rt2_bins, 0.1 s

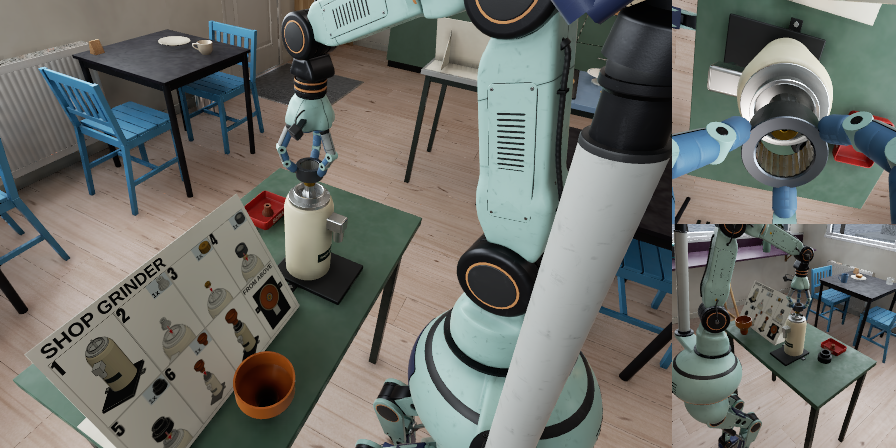R 382 -107 309, -1 -1 -100, 96 -28 -1, 51, tips 0 -33 146, 30 17 146, -29 18 146. Base. Camera 35 508 742, 32 -70 -64, -89 -46 6

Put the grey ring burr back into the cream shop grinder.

0 128 128 123 128 128 128 189 128 128 128 128 128 128 128 128 128 128 128 128
